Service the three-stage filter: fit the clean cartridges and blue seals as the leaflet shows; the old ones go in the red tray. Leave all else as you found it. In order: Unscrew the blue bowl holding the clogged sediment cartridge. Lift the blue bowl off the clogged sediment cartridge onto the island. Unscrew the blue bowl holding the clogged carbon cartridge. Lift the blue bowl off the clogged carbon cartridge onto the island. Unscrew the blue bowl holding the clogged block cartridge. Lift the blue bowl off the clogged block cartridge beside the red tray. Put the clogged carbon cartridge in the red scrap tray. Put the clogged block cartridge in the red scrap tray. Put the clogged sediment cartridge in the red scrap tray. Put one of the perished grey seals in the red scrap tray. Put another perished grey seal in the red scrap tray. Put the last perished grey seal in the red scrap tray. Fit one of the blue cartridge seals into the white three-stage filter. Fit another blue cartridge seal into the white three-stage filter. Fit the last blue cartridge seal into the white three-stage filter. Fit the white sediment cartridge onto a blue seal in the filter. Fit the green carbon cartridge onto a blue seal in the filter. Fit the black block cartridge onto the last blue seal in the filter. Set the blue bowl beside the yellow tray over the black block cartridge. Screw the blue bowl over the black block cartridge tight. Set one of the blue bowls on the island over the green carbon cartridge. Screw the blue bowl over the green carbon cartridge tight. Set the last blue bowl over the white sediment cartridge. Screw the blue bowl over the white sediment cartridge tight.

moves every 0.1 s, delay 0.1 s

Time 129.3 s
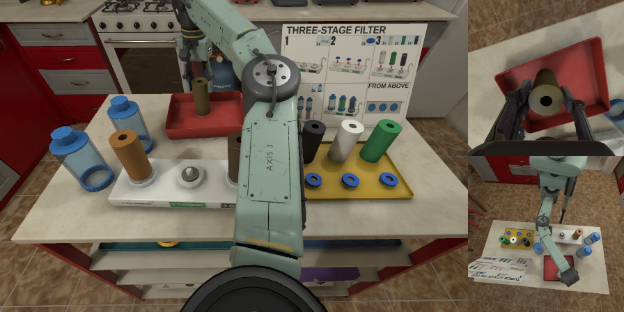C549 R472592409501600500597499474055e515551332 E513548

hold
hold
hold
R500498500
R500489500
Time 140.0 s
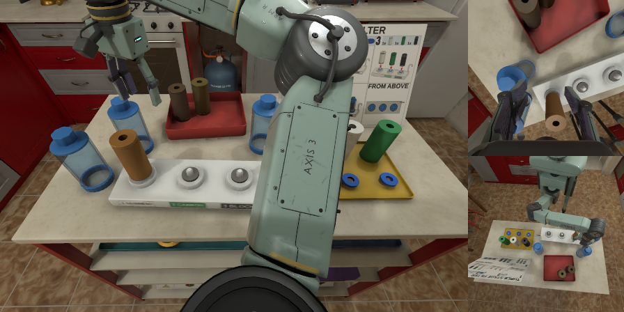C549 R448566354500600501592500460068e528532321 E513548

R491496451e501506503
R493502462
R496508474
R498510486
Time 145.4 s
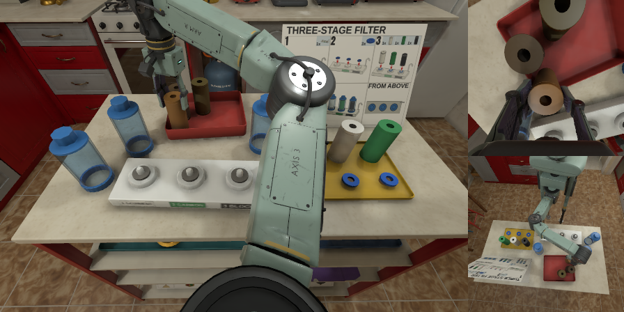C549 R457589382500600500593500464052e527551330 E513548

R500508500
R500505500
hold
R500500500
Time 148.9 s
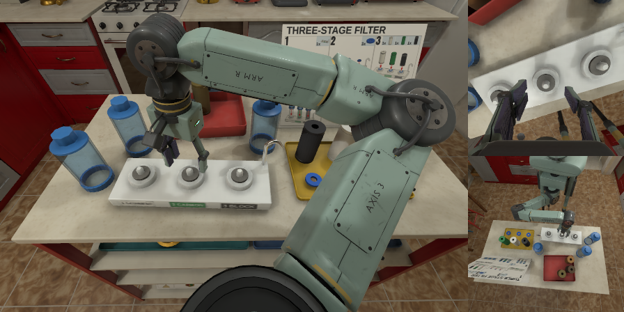C549 R474592328500600500593500464068e561551312 E513548

R500513500e502502499
R500514500
R500514500
R500513500
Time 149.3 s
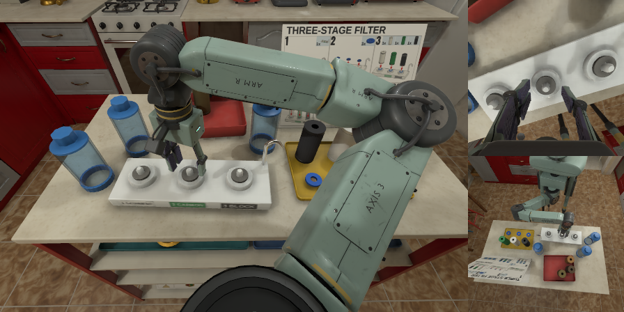C549 R474595328500600500593500464057e561552312 E513548

R500510500
R500505500
hold
R500500500
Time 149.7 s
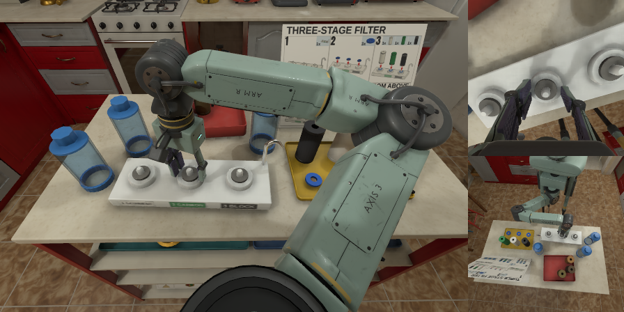C549 R474600328500600500593500464054e562554313 E513548

hold
R500500500500500500481
hold
hold
hold
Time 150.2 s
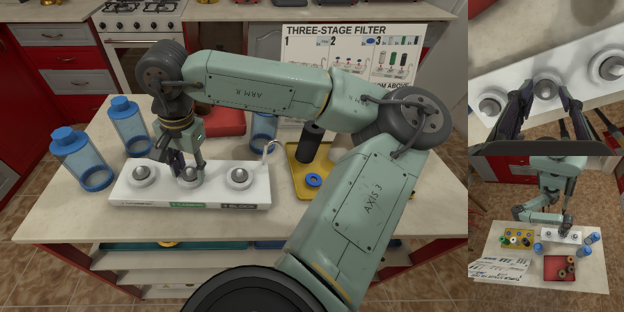C549 R474600328500600500593500464044e562554313 E513548

hold
hold
R500499500500500500495
R500490500
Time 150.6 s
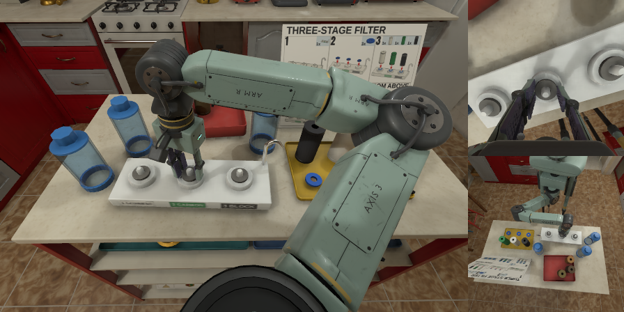C549 R474600328500600500593500464039e562554313 E513548

R501479501
R502475506500502500500
R504479514500504500500
R508486530500507500500
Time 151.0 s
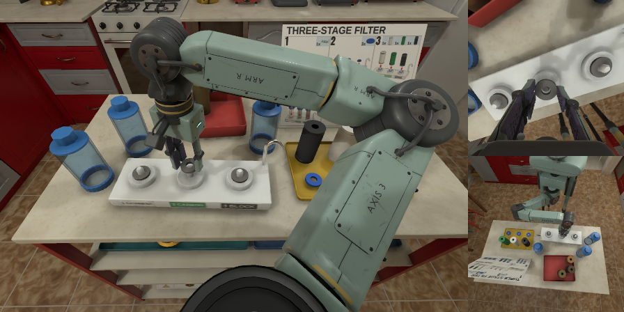C549 R474593329499600500593501463038e561551312 E513548

R511494544500511499500
R513501551500513499500
R514504553501514500500
R515506555501514500500
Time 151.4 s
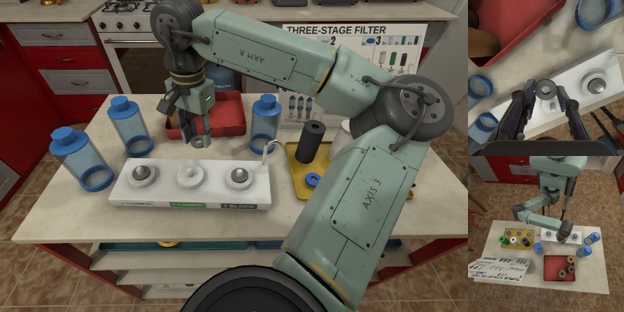C549 R478590345500600499587499450038e560550313 E513548

R515507554502513500500
R515507556502514500500
R515507555501514500500
R514507555501514499500
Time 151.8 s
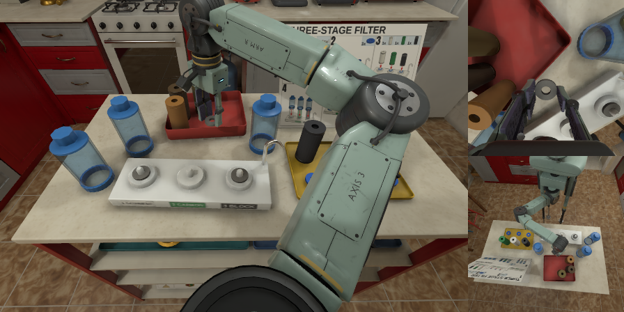C549 R485592372499600499573500432038e555551317 E513548

R514507554502513499500
R514508553502513499500
R513510547501512500500
R509511534501509500500
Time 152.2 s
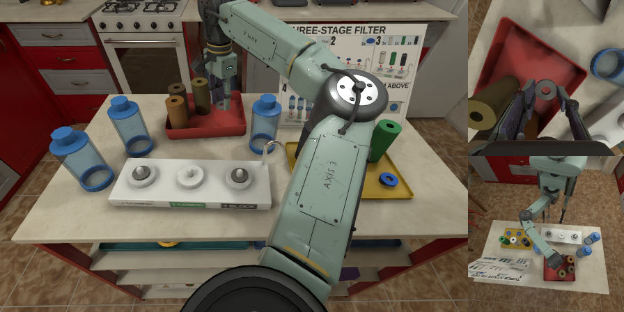C549 R491595394500600499559499419038e545553323 E513548

R505511522502505500500
R502507511502502499500
hold
hold
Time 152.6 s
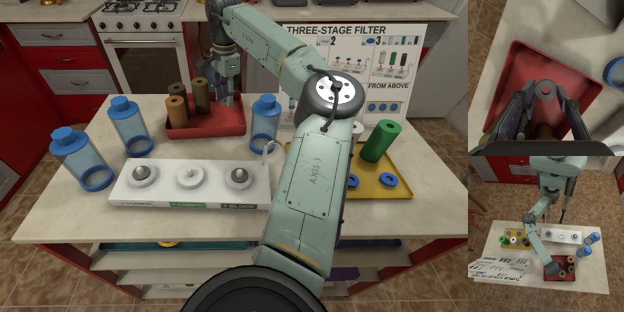C549 R493599402500600500553500415038e540555327 E513548

hold
R500509500
R500517500
R500522500
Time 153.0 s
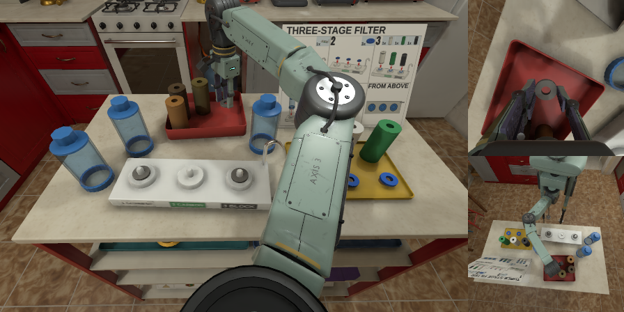C549 R493601402500600500553500415038e540556327 E513548

R500521500
R500517500
R500513500
R500510500
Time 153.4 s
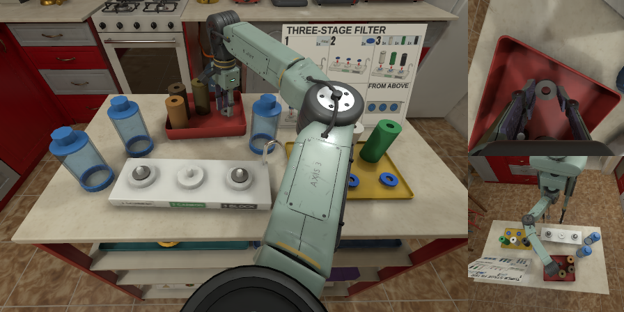C549 R493609402500600500553500415038e542560327 E513548

R500508500
R499505500
hold
hold
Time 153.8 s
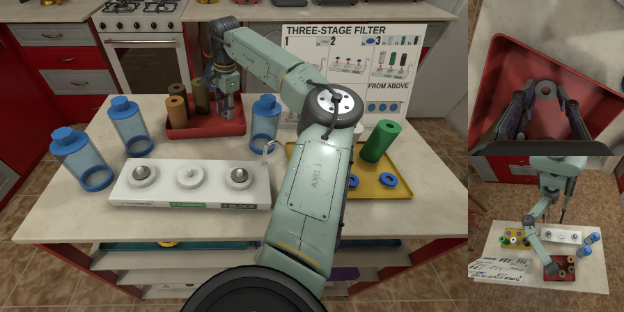C549 R493612402500600501553500415038e542561327 E513548

R500500500
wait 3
R500500500500500500515
hold
hold
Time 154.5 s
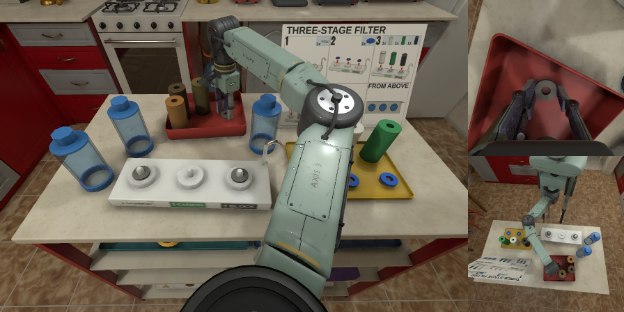C549 R493612402500600500553500415040e542561327 E513548

hold
hold
hold
R500497500
R500489499
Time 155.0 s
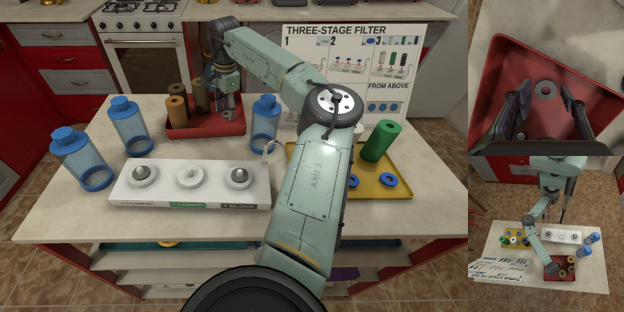C549 R493612402500600500553500415054e542561327 E513548

R500480493
R502474481
R505475468
R507479458
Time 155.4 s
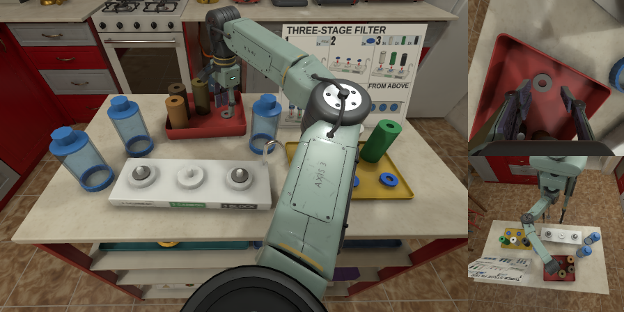C549 R493604398500600500553500415054e544557325 E513548

R507484452
R507487451
R507489450
R507489449
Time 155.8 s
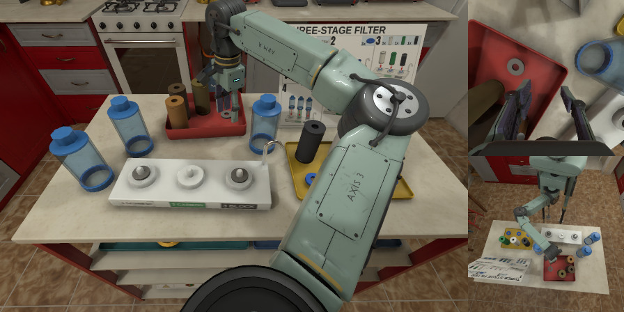C549 R496597382500600502553501415054e558553315 E513548

R507489450
R506489451
R507490450
R507489449
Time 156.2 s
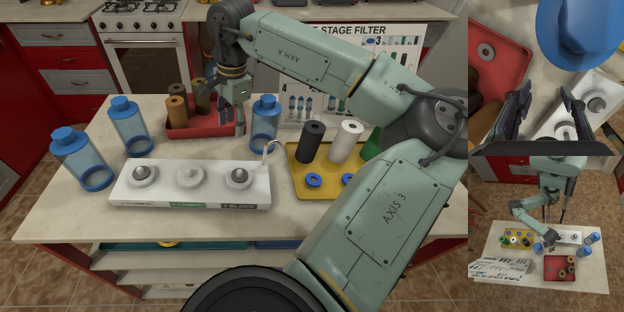C549 R499592358501600502553501415054e569549304 E513548

R507490450
R506493451
R506498458
R505504468
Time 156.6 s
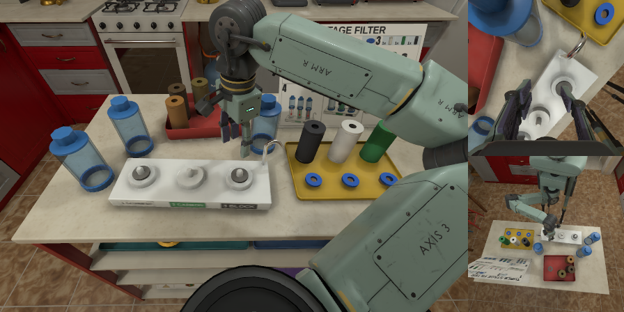C549 R502588340500600502553501415054e578548291 E513548

R503508480
R501510491
R500508498
R499505500
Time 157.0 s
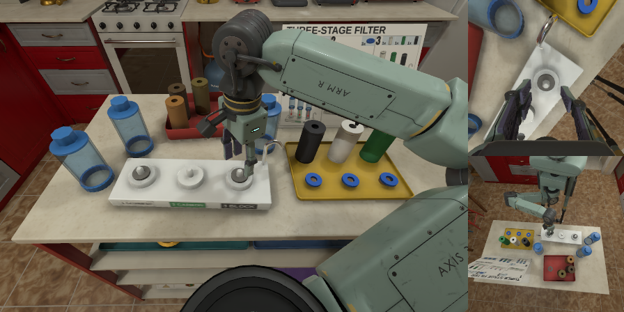C549 R504591327500600501553501415054e582550286 E513548

hold
R500500500
hold
R500502500
R499508500
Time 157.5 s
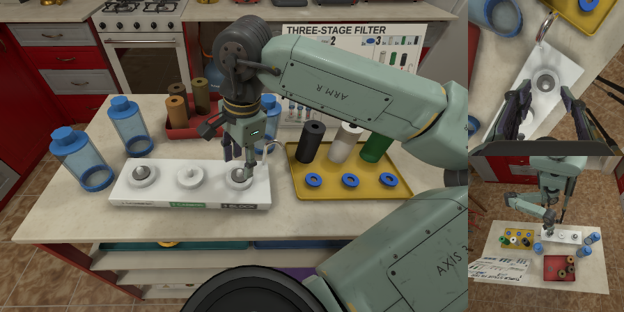C549 R504592327500600500553500415054e582550286 E513548

R499513500
R500515500
R500514499
R500512500
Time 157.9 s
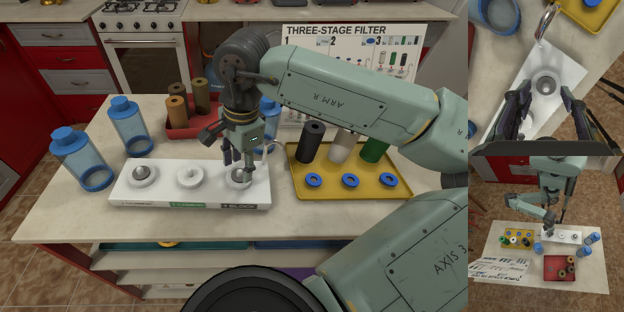C549 R504597327500600500553500415054e582552286 E513548

R500509500
hold
hold
hold
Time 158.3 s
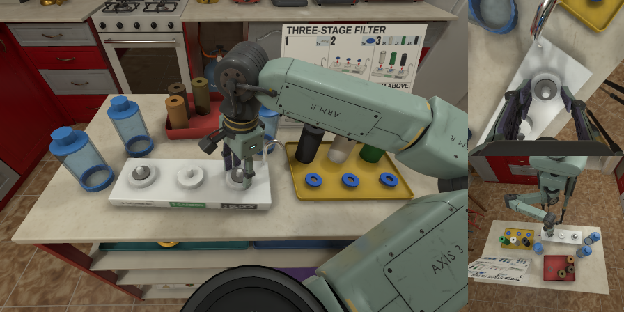C549 R504601327500600500553500415054e583554286 E513548

R500500500500500500481
hold
hold
hold
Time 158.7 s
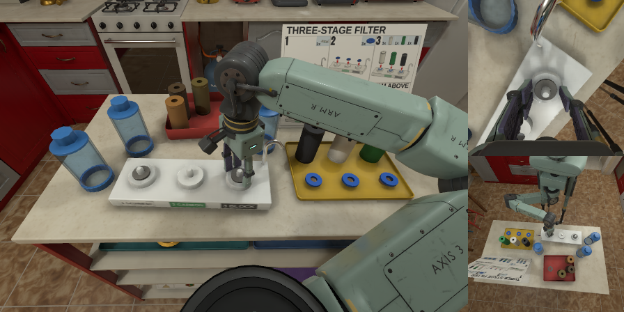C549 R504601327500600500553500415046e583554286 E513548

hold
hold
hold
R500500500500500500494
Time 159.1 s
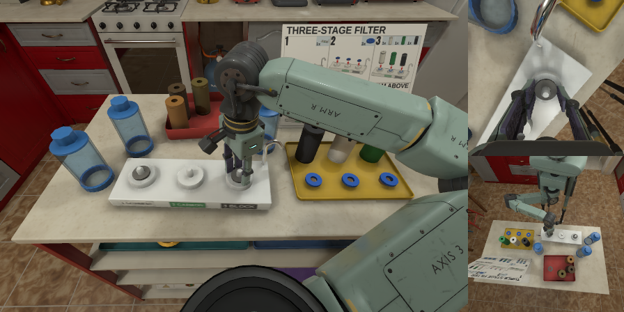C549 R504601327500600500553500415039e583554286 E513548

R500496500
R500487500
R499479502
R499476506500498500500
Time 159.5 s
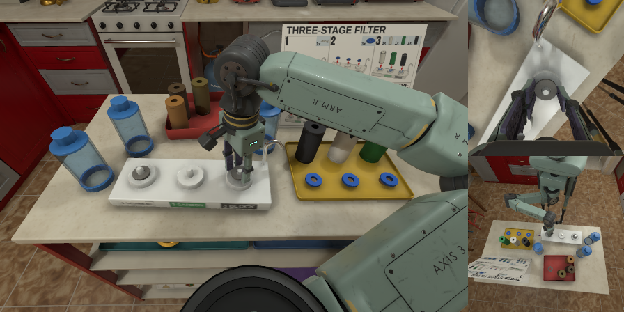C549 R504597327500600500553500415039e582553286 E513548

R498480516500495500500
R496489531500491500500
R494496544500488500500
R492502551500486500500
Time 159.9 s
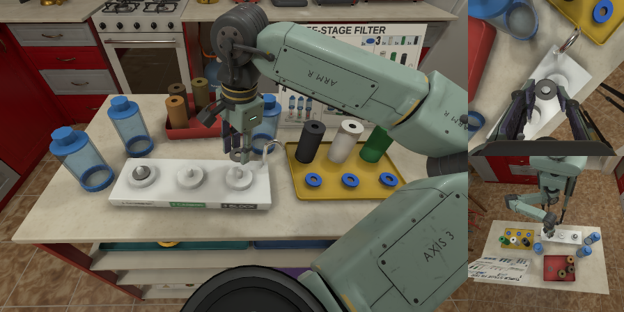C549 R502590334500600500559500419039e579550291 E513548

R492506554500485500500e478495528
R492508554501484500500e476491525
R493507554502484500500e476498526
R493508554502485500500
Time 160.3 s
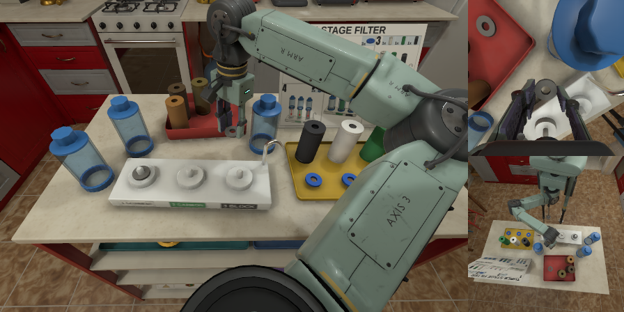C549 R498592359500600499577499436039e569549304 E513548

R493509553502485500500
R493510549502486500500
R494511541501488500500
R496512529501492500500
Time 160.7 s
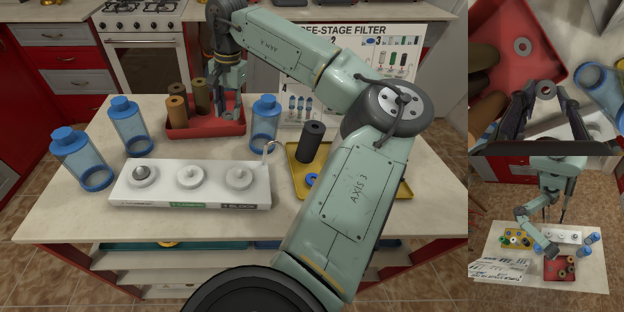C549 R495596381499600499589500454039e557553316 E513548

R498510517502495499500
R499505507
hold
hold
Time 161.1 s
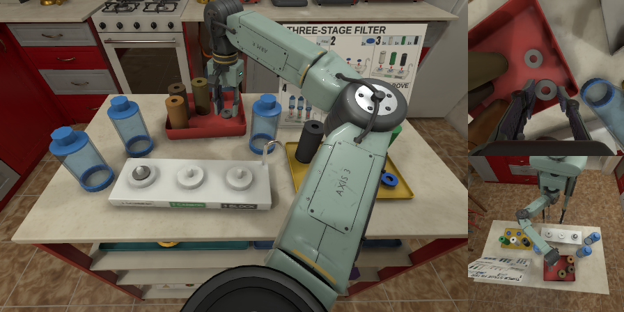C549 R494599387500600500592500460039e552555320 E513548

hold
R500508501
R499517502
R499522502
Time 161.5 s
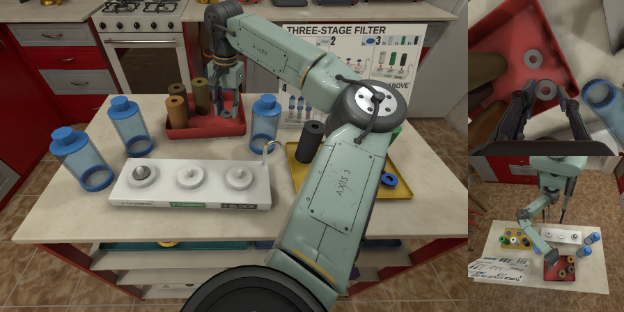C549 R494601388500600500591500460039e552556320 E513548

R499521500
R500517499500500501500
R500513500
R500510500
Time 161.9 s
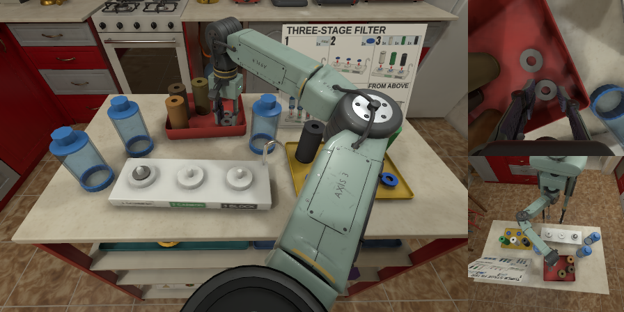C549 R494609388500600500592500460039e553560321 E513548

R500508500
R500504500
hold
hold
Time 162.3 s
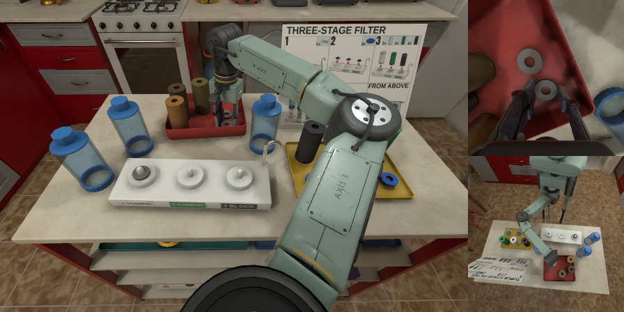C549 R494612388500600500592501460039e554562321 E513548

R500501500500500500515
hold
hold
hold
hold
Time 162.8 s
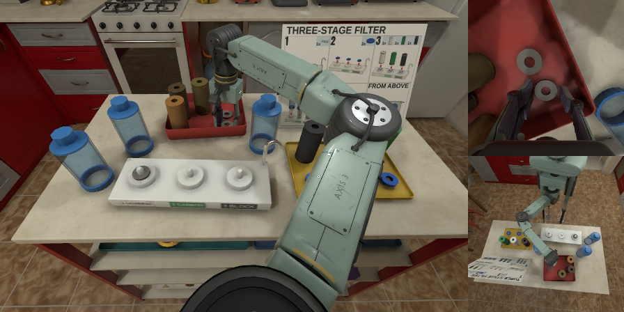C549 R494612388500600500592501460053e554562321 E513548

hold
R500494500
R500484500
R499476499
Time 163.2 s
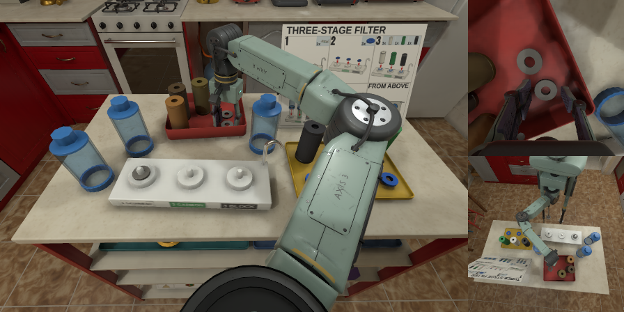C549 R494612388500600500591500460055e554561321 E513548

R498471498
R495474494
R489480487
R481486478
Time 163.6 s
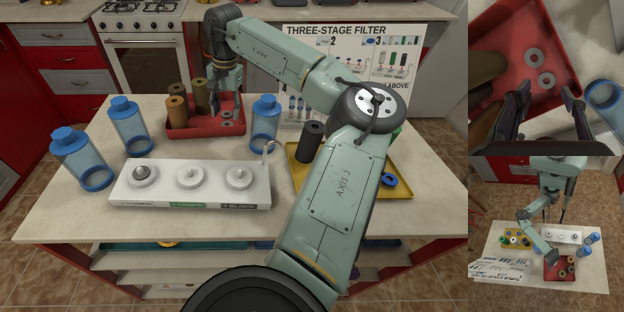C549 R493602387499600500592501460055e553556320 E513548

R473488469
R468489463
R467491461
R466491461499500500500
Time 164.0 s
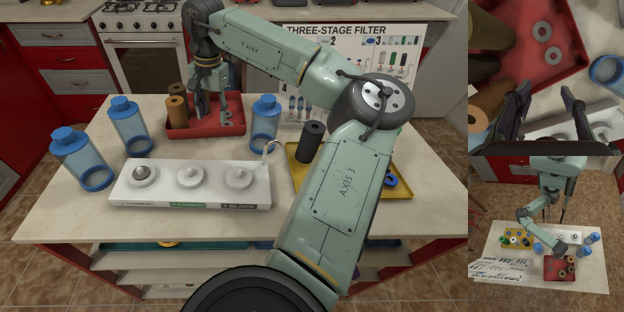C549 R482595374500600501592500460054e552552319 E513548

R465492461
R465492461
R465492461
R465492460
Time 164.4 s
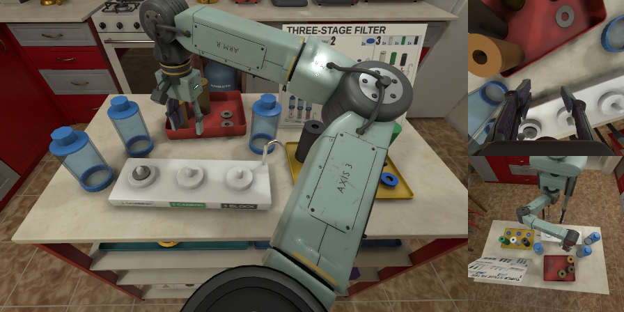C549 R470592359500600501591500460054e548547320 E513548

R465492460
R467493461
R467496461
R472500467
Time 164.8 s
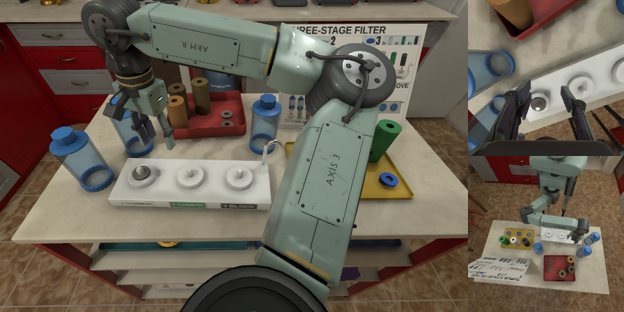C549 R453588340500600501591500460054e540542322 E513548

R479506476
R487510486
R495511495
R499508499
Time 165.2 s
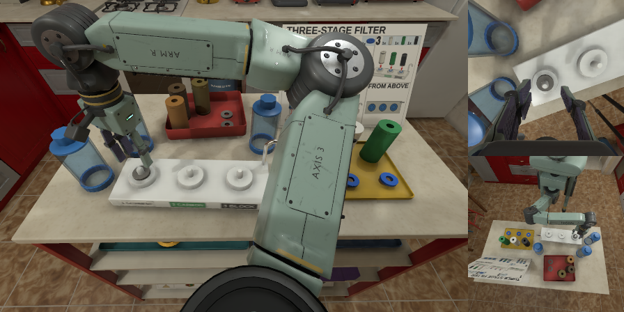C549 R444590329500600501591500460054e533540324 E513548

hold
hold
hold
R500506500
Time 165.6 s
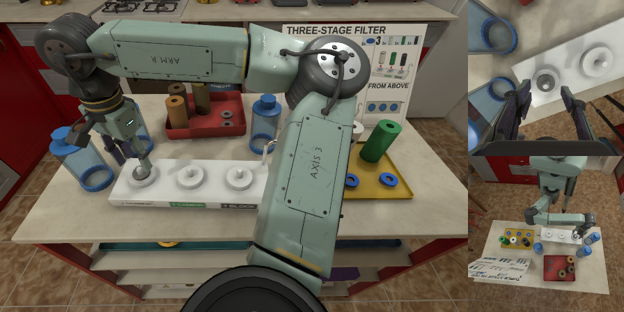C549 R444592328500600500592500460055e533541324 E513548

R500512500
R500515500
R500515500
R500513500
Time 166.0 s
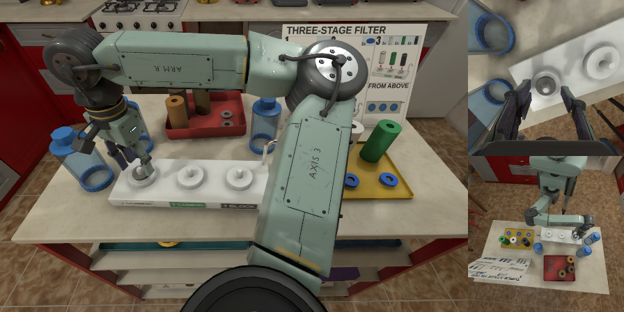C549 R444597328500600500591500460054e534543325 E513548

R499510500
R500505500
R500502500
hold
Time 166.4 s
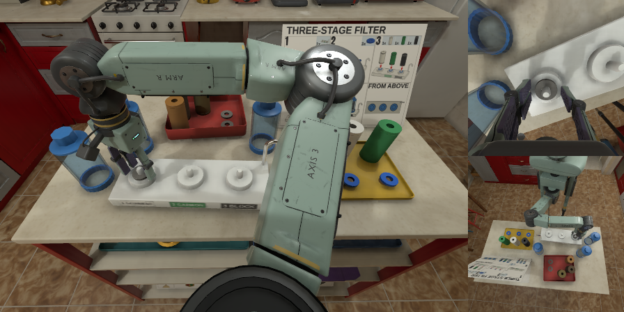C549 R444600328500600500591500460055e534545326 E513548

R500500500
R500500500500500500481
hold
hold
hold
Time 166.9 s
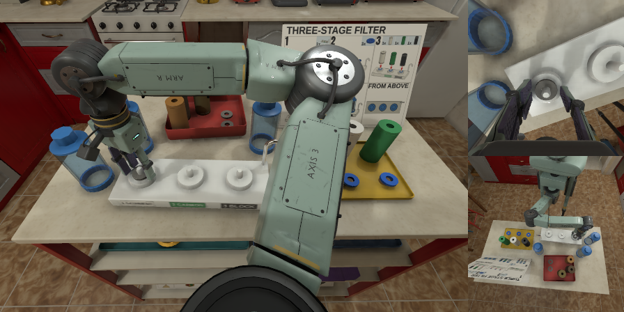C549 R444600329500600500592500460052e534545326 E513548

hold
hold
R500498500
R500490500500500500495
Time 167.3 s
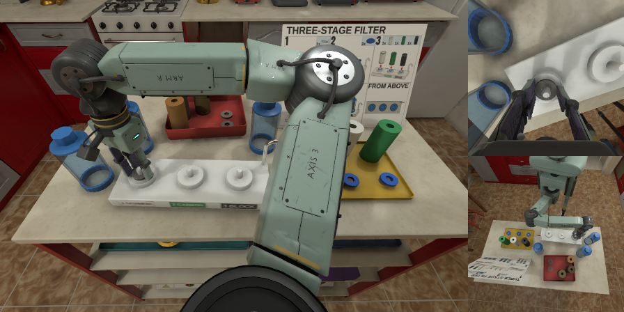C549 R444600328500600500592500460038e534545326 E513548

R501481501
R504477503
R509478506500501500500
R521485514500502500500
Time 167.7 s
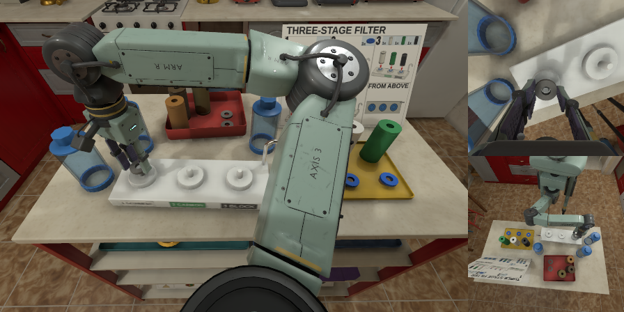C549 R444595329500600500592500460038e534542324 E513548

R532492523500502500500
R538499531500503500500
R539504536500503499500
R536506538500503499500
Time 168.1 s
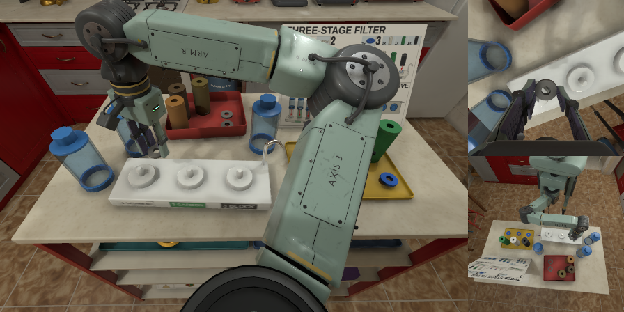C549 R456590338499600500590501457038e544544321 E513548

R532506541500503499500
R529506545500504499500
R525507547501504500500
R521507548501503500500
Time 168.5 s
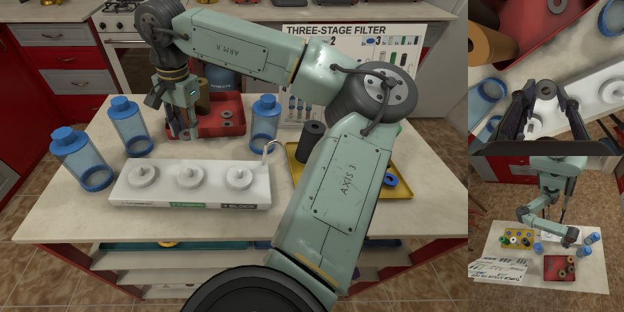C549 R470592356500600499588499452038e550548319 E513548

R517507550501503500500
R511508548501503499500
R508509543502503499500
R504510532
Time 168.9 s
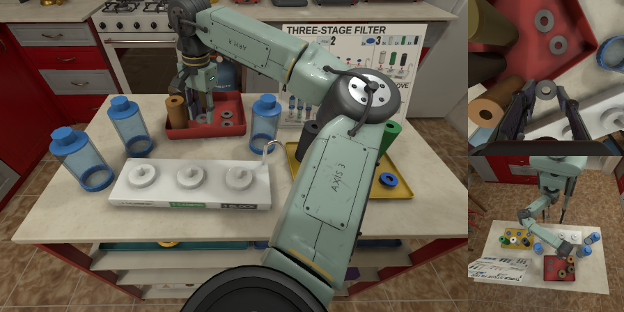C549 R477595374499600499586500449038e547552322 E513548

R502510520501501500500
R500506509
hold
R499500500
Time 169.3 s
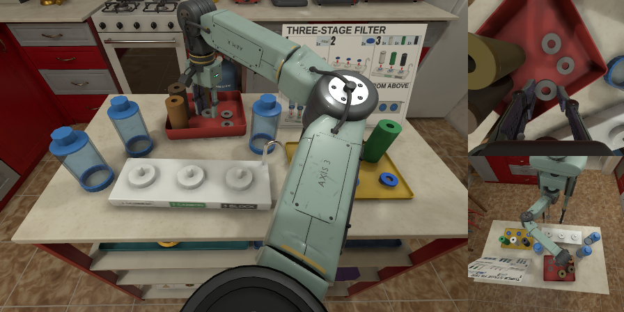C549 R479599386500600499584499446038e543554325 E513548

hold
R499502500
R499508499
R498515499
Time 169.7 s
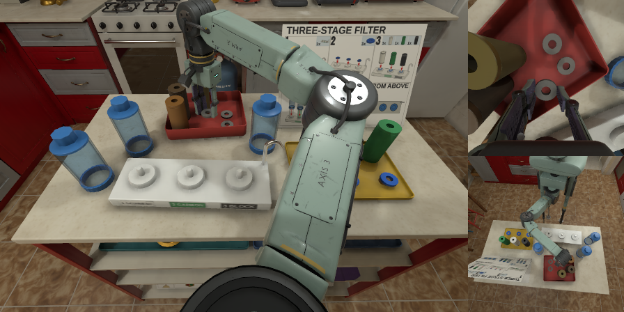C549 R479599386500600500584500446038e543554325 E513548

R499520500
R499522500
R500518500
R500512500
